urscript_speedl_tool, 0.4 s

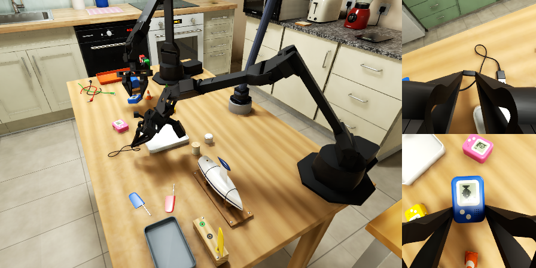R -275 484 925, 5 90 -43, -98 13 16, 44. L -213 496 615, -61 76 -23, -13 19 97, 19. Camera 553, 0 60 80, 100 0 0

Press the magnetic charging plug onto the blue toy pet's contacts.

speedl(in_tool([0.198, -0.130, 0.100, 0.31, 0.32, -0.29]), a=5) # right
rq_move(123) # right
speedl(in_tool([-0.082, 0.116, -0.209, 0.21, 0.03, 0.46]), a=5) # left
rq_move(197) # left
